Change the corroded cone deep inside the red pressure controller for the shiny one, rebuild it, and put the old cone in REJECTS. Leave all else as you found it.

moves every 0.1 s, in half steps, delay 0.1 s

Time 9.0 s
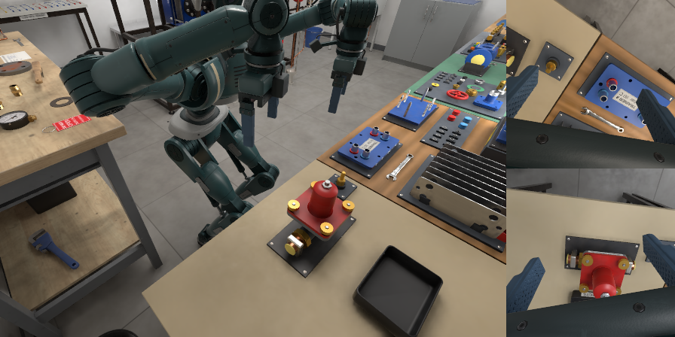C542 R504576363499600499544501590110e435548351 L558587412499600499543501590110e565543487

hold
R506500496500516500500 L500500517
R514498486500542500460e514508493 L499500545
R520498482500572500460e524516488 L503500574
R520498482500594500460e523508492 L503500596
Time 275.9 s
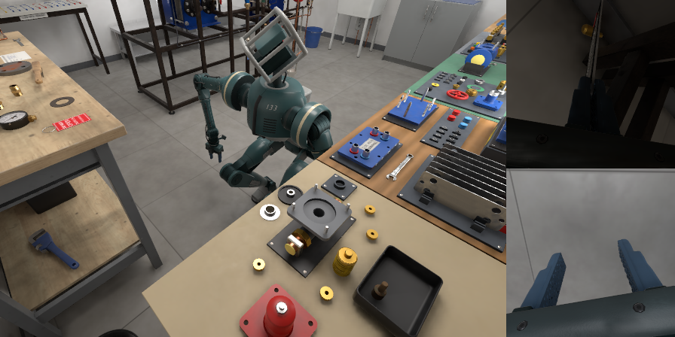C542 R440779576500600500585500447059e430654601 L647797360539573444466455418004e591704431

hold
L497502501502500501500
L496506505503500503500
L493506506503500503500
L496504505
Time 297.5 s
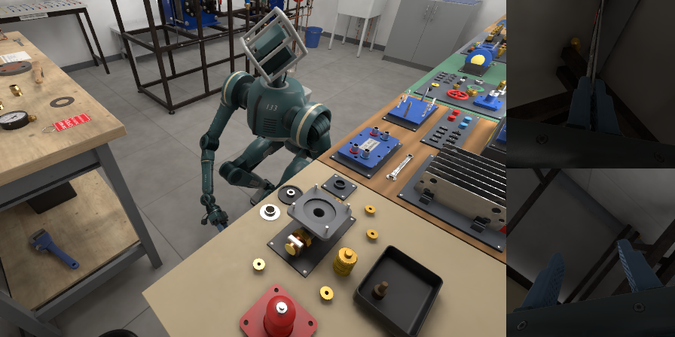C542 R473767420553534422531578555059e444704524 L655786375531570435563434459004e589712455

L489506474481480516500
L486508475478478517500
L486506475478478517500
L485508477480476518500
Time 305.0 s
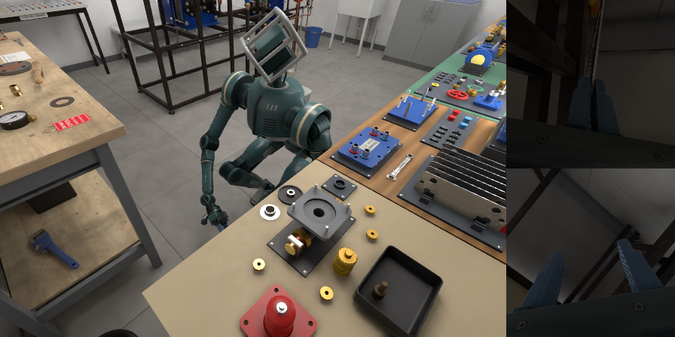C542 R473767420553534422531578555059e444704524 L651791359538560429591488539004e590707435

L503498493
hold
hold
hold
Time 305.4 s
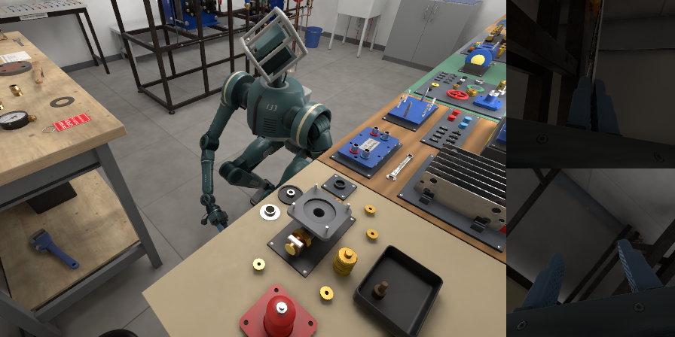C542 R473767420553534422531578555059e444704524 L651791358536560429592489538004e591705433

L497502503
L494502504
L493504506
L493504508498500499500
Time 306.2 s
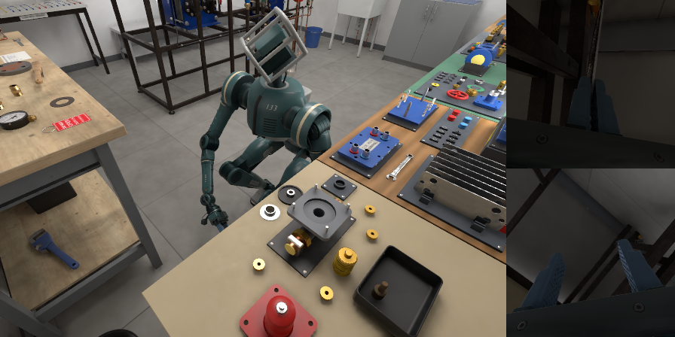C542 R473767420553534422531578555059e444704524 L649792361538559429591488538004e588708436

L493502508498500499500
L492502510498500499500
hold
hold
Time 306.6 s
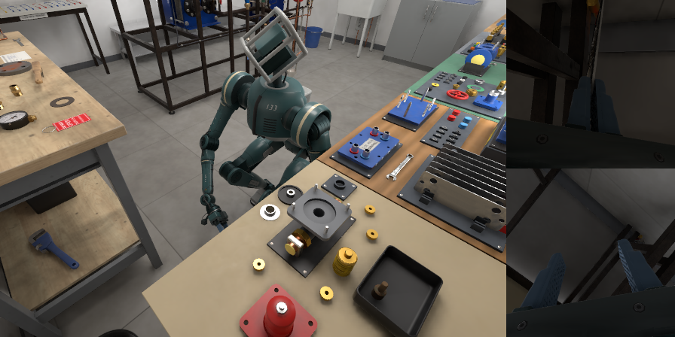C542 R473767420553534422531578555059e444704524 L647792363539557428591487539004e584710439

hold
hold
L497502501
L494504504
L491504505
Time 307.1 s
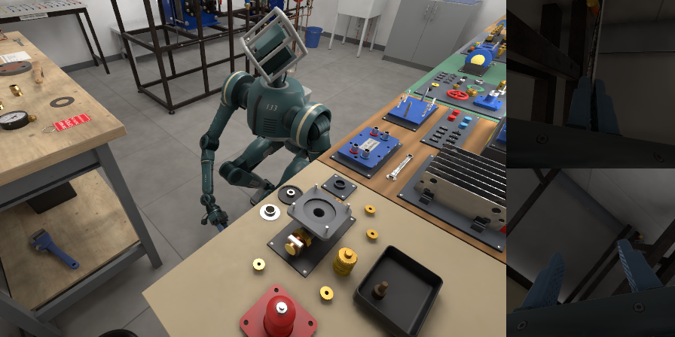C542 R473767420553534422531578555059e444704524 L647792363539557428591487539004e584710439

L491502505
L490502503
L490502503
L490502504
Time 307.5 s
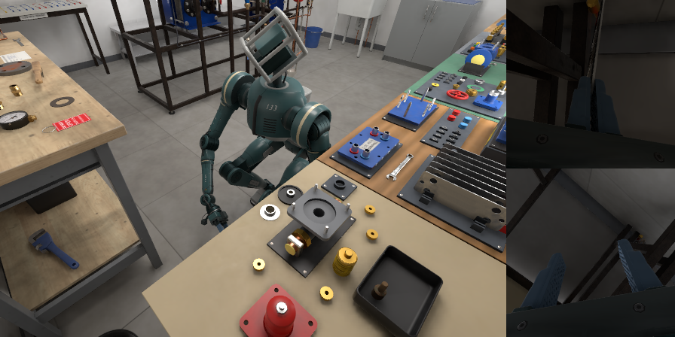C542 R473767420553534422531578555059e444704524 L645793364540557428591487540004e582712441

L491502505
L491502505
L491502505
hold
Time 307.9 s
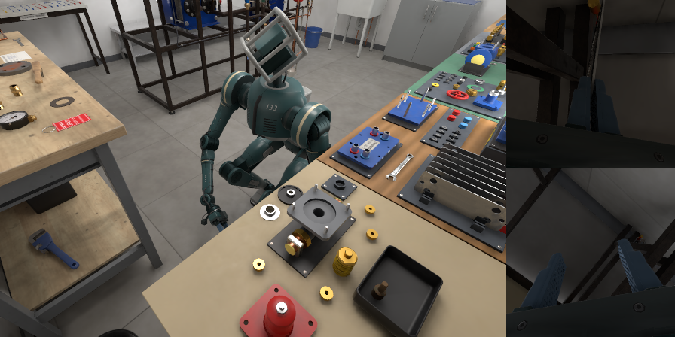C542 R473767420553534422531578555059e444704524 L643792365540557428591487540004e580713443

hold
hold
L505502504
L511502511e504500500
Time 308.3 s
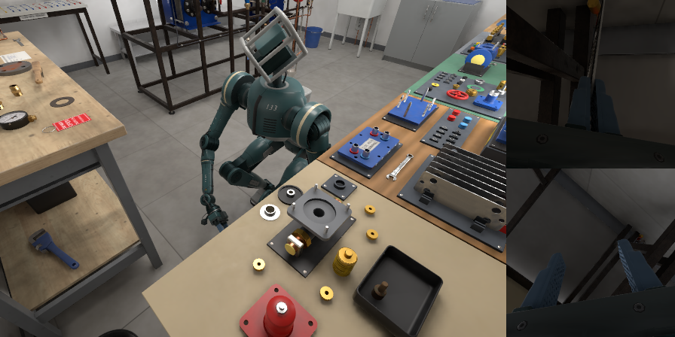C542 R473767420553534422531578555059e444704524 L643792365540557428591487540004e579713444

L515500517503500503500e508500507
L511496515505500504500e508502518
L507492516506500507500e509504532
L499490514507500509500e507506537
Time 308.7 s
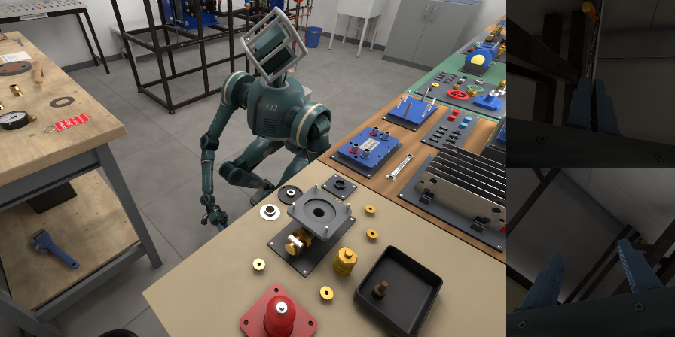C542 R473767420553534422531578555059e444704524 L645792368538560429591488539004e580713446

L489488511509500510500e495506528
L487488510511500511500e483506515
L489494506508498507500e483506504
L494498500
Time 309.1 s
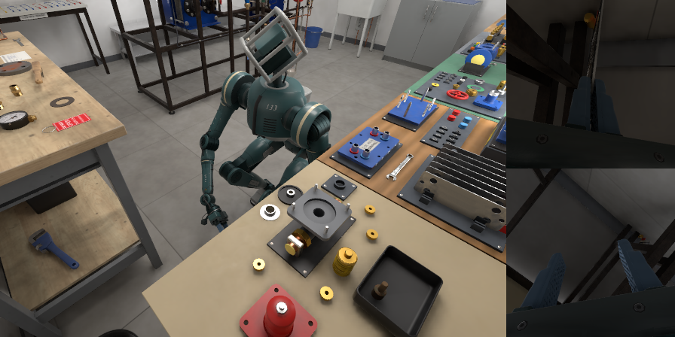C542 R473767420553534422531578555059e444704524 L644790371533568434592492538004e580714452

L495500496
L495498496
L493498495
L493498495
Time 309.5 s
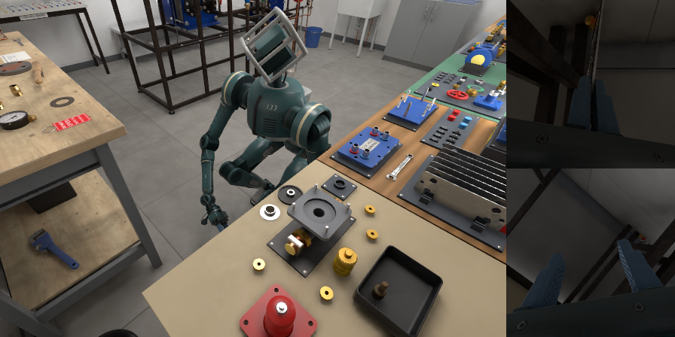C542 R473767420553534422531578555059e444704524 L643790370533568435592492539004e578715451

L494498493
L494498493
L494498493
L493498495
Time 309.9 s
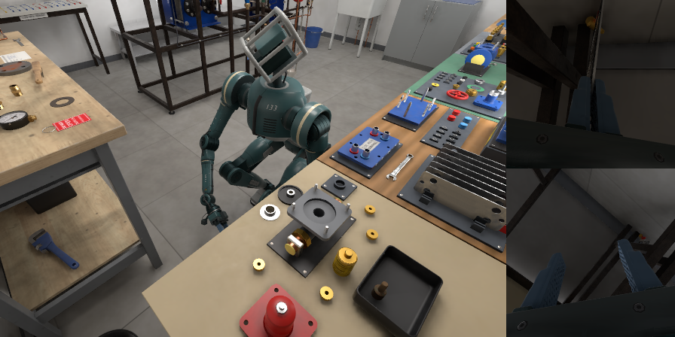C542 R473767420553534422531578555059e444704524 L641790369533568435592492539004e577715450

L493498495
L494498493
hold
hold
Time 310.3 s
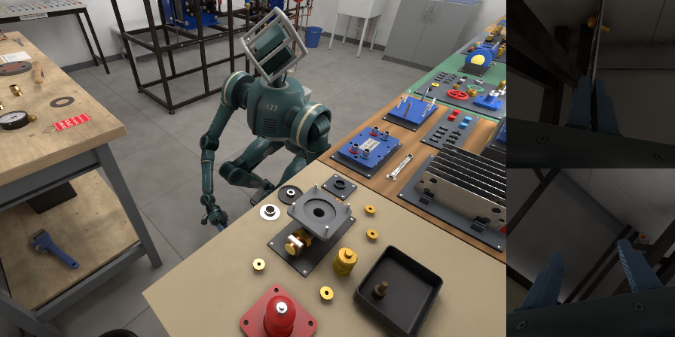C542 R473767420553534422531578555059e444704524 L640791368533568435592492538004e576715450

hold
hold
hold
L500496500
hold
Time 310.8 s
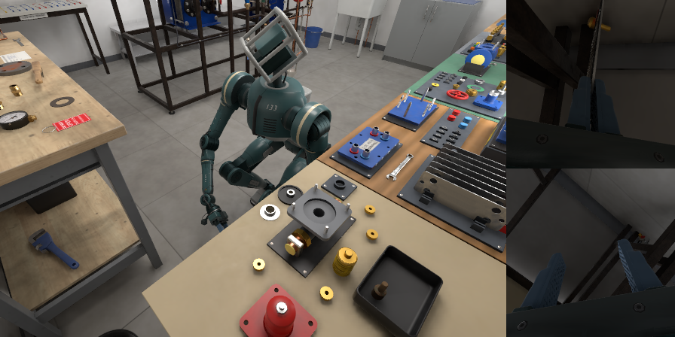C542 R473767420553534422531578555059e444704524 L640791368533568435592492538004e576715450

L498496499496500499500
hold
L501498498
hold
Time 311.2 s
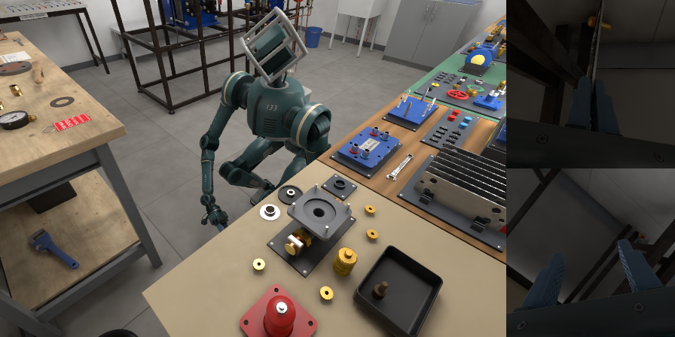C542 R473767420553534422531578555059e444704524 L640790368533568434592492539004e576715450

L502492501
L501480503
L503474503
L507474503
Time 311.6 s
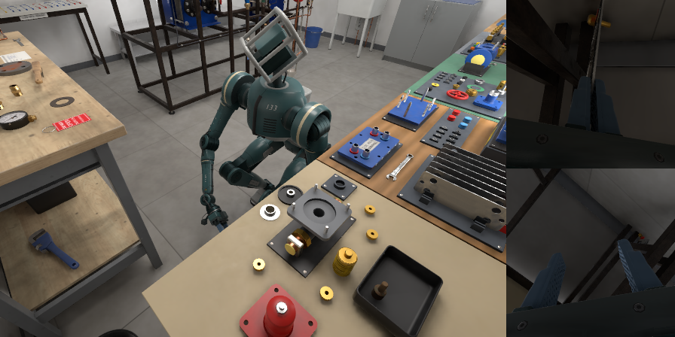C542 R473767420553534422531578555059e444704524 L640788368533567434592492538004e574715451

L510480496
L514490486
L519496480
L520498478499500497500
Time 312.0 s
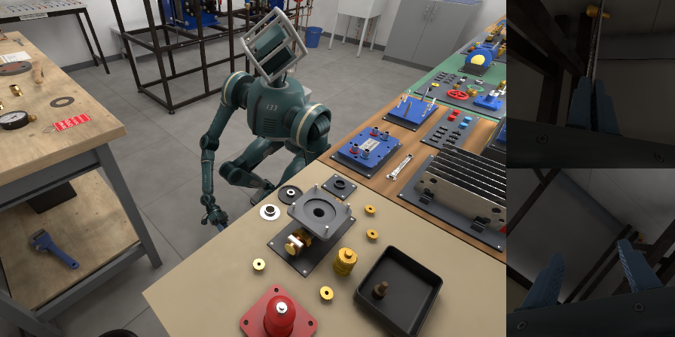C542 R473767420553534422531578555059e444704524 L643784367533567434592492538004e575715450

L520498476
L520500476
L520498476
L518498477498500499500
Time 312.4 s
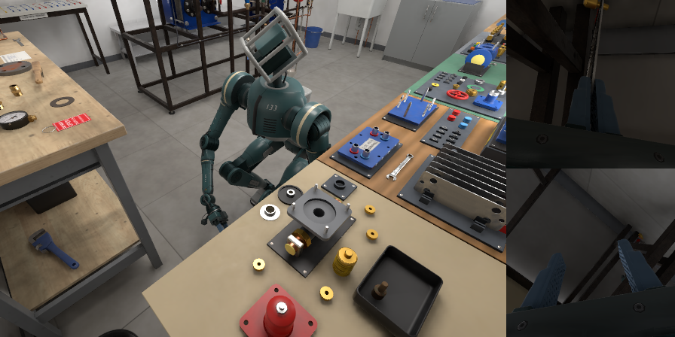C542 R473767420553534422531578555059e444704524 L647784362534567434592491538004e582712444

L514504480
L508516486
L503520493
L501518498
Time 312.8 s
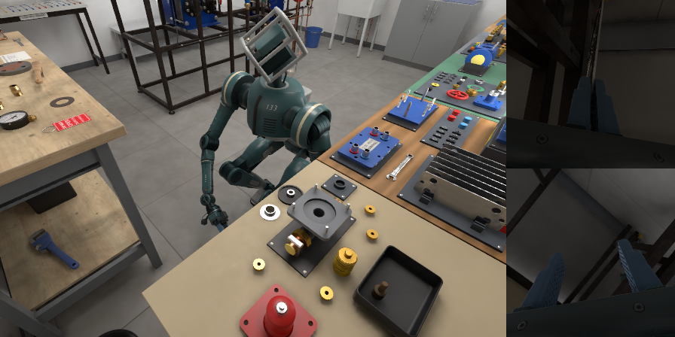C542 R473767420553534422531578555059e444704524 L650786358534566433592491539004e586710440

L501512498
L499512497
L497510501
L498504506
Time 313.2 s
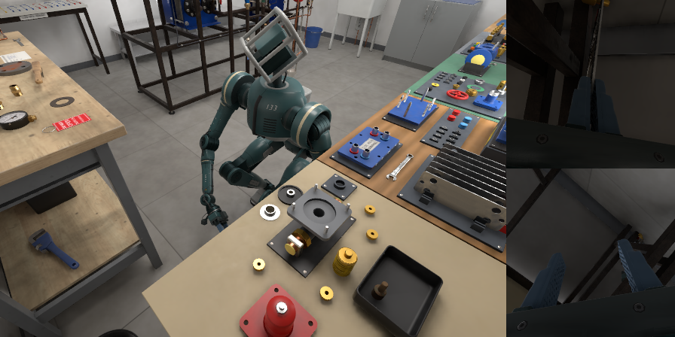C542 R473767420553534422531578555059e444704524 L650789358534566433592491539004e589708438

L499500508
L500500511
L497500512
L497500512
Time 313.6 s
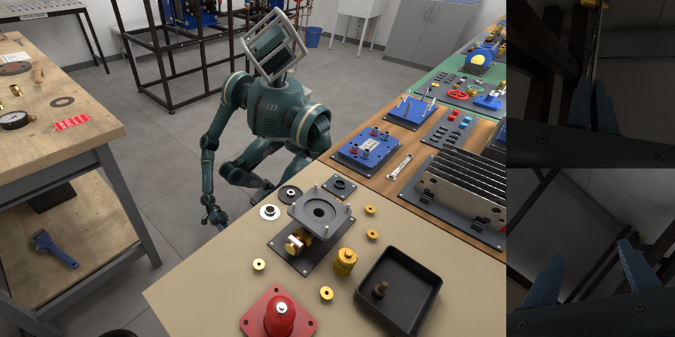C542 R473767420553534422531578555059e444704524 L650790359534566433592491539004e589709439

L499498513
L499498513
L499500514
L499500514
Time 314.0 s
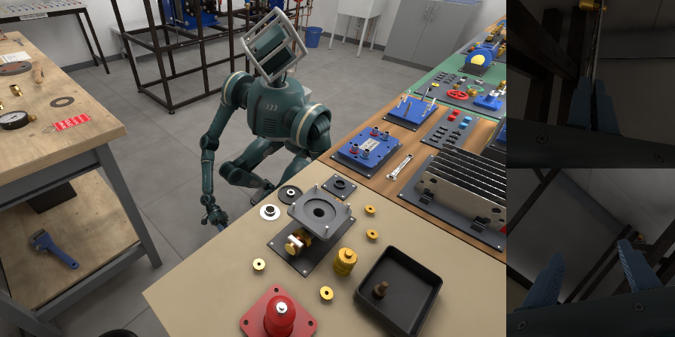C542 R473767420553534422531578555059e444704524 L649790362534566433592491539004e587710442

L499500514
L499500514
L499498513
L497500512
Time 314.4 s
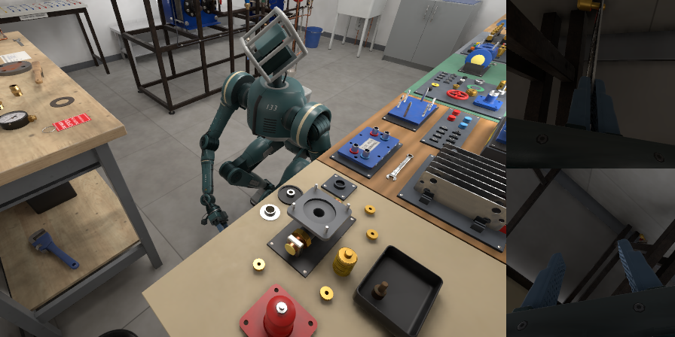C542 R473767420553534422531578555059e444704524 L649790365534566433592491539004e585712445

L497500512
L498498510
L500498506
L500500504
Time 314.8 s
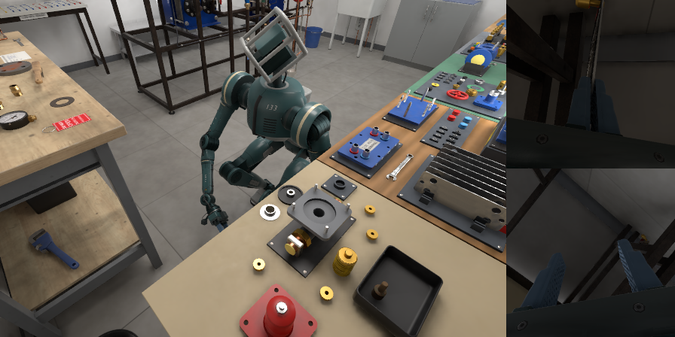C542 R473767420553534422531578555059e444704524 L649790367534566433592491539004e584713448

hold
hold
hold
hold
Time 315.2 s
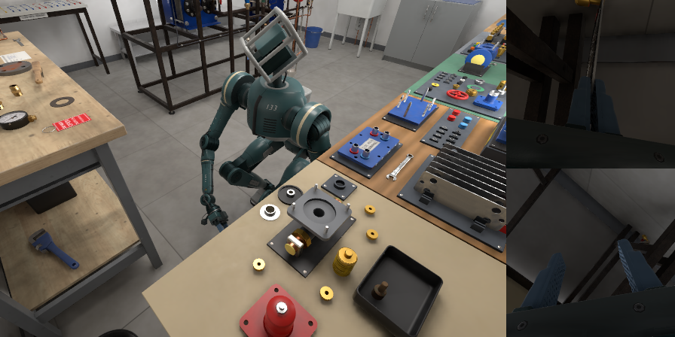C542 R473767420553534422531578555059e444704524 L649790368534566433592491539004e584713448

hold
hold
hold
hold
Le491500490
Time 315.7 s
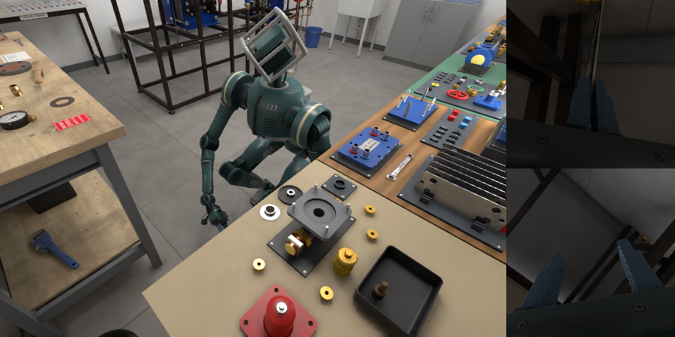C542 R473767420553534422531578555059e444704524 L649790368534566433592491539004e584713448

Le480502479
Le474502473
Le475500471
Le478496468
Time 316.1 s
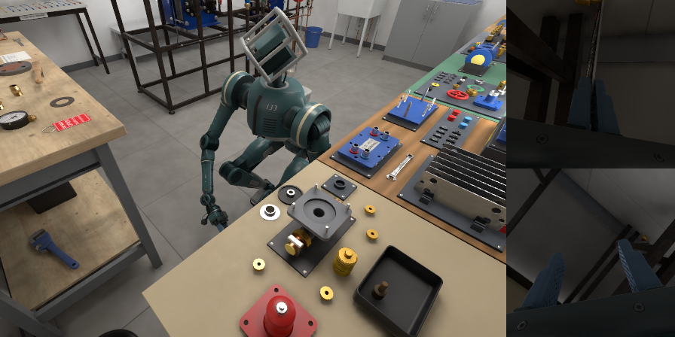C542 R473767420553534422531578555059e444704524 L649790368534566433592491538004e581713445

Le480494468
L500498500e483494467
L502490501e479498477
L502478501e476502490
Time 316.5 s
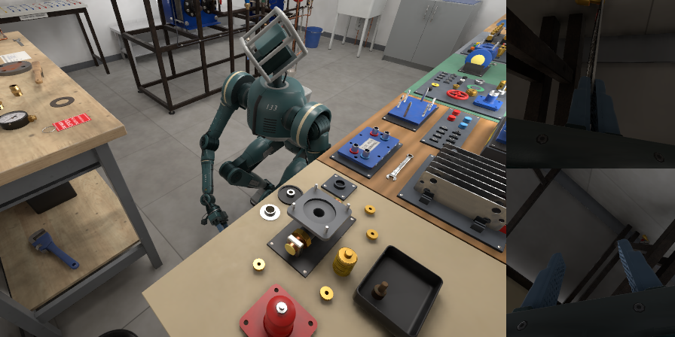C542 R473767420553534422531578555059e444704524 L648790368534566433592492538004e577712438

L494476500
L483478495
L468488489
L500500500500500500500 B500500500
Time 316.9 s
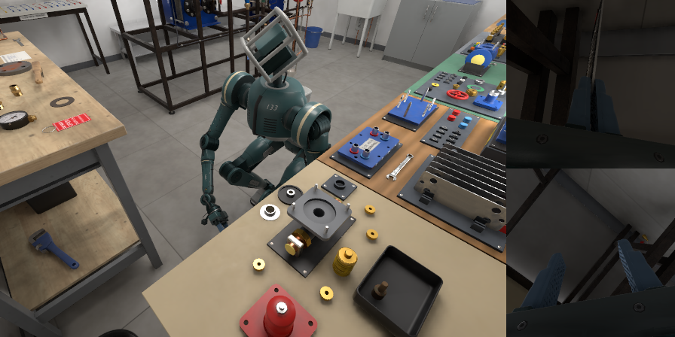C542 R474767420553534422531578555059e444704524 L650785369535566434592490539004e573712437

L502498501
hold
hold
hold
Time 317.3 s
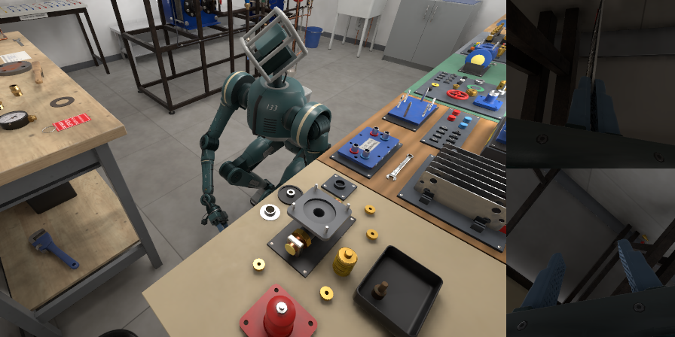C542 R474767420553534422531578555059e444704524 L650785369535566434592490539004e573712437

hold
hold
Le506504513
hold
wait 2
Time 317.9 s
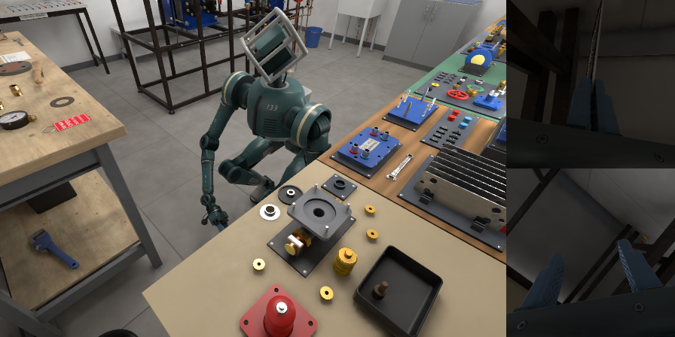C542 R474767420553534422531578555059e444704524 L650785369535566434592491539004e574713439

hold
B498497500
B493489500
B488480499
B485475499
